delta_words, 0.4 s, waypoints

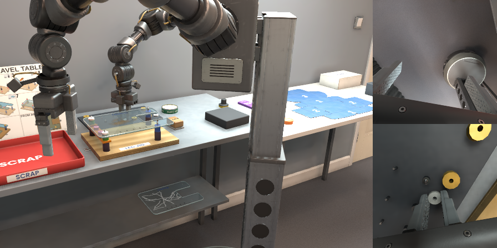R -265 582 1561, 0 100 0, 92 0 -38, 21. L -287 351 791, 0 100 0, 15 0 99, 110. Base. Camera 1453, 1 36 93, 100 -2 0

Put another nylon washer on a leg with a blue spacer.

R right 7 up 38 near 5 ccw 5 close 5 L right 0 B500500500
